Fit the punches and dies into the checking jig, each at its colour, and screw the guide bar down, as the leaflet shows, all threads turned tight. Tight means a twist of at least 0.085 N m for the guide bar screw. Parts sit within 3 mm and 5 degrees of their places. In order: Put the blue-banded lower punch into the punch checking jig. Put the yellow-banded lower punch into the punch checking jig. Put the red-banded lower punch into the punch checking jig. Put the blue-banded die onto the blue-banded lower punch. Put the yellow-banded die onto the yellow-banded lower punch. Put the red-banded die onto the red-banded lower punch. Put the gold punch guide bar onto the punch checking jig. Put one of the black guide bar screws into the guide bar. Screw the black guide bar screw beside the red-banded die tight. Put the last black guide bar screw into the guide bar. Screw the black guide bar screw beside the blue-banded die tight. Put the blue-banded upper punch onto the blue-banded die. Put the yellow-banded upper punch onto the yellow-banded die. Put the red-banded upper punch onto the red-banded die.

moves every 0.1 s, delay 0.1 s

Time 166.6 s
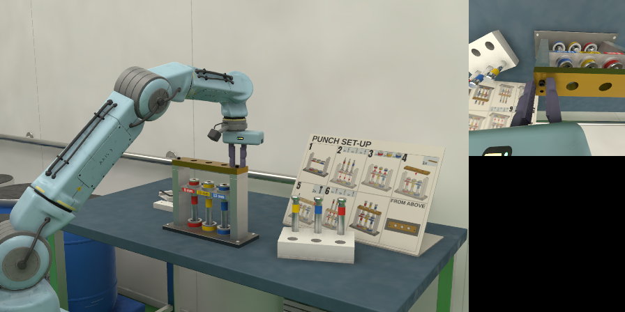C511 R501575590501600500401501517019e453522524

R501500496500448500500
R501500497500449500500
R501500497500449500500
R502500498500448500500e509504492
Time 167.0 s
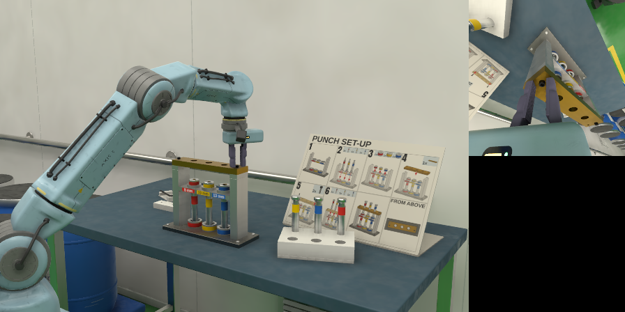C511 R501575589501600500413501451019e454523521

R503500497500449500500
R504500498500450500500
R503500500500452500500
R503500501500467500500
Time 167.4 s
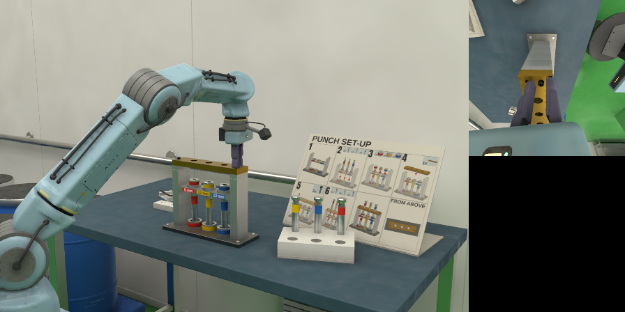C511 R502575588501600500471500404019e458524519

R501501502500487500481
R500500503
hold
hold
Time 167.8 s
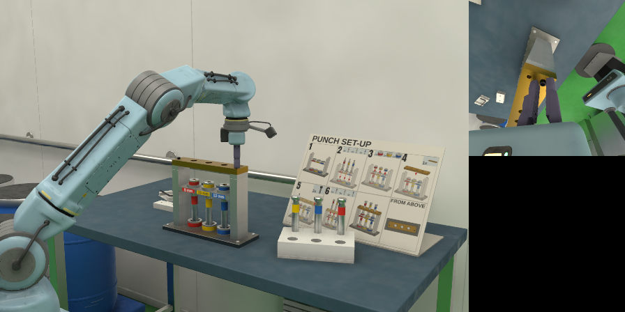C511 R503576589501600500501500400010e459525519

hold
hold
R500500500500501500500
R500500500500517500500
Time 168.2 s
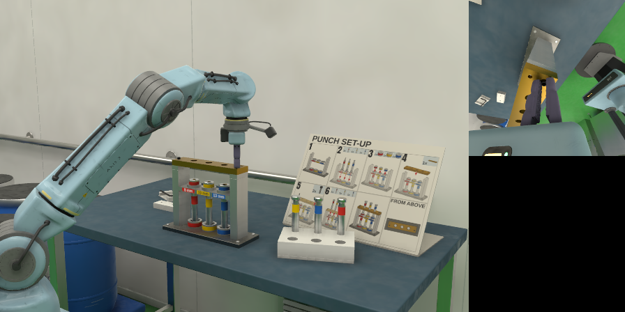C511 R503576589501600500500500400009e459526519

R499500500500538500500
R499500500500549500500e496497502
R499500500500551500500
R499500501500551500500
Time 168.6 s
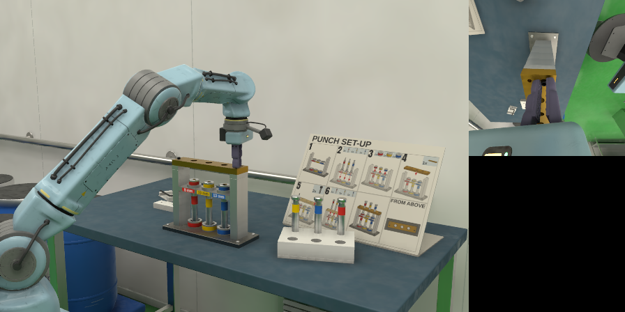C511 R502576589501600500455501410009e458525520

R499500501500552500500
R499500501500552500500
R500500501499551500500
R500500501499552500500
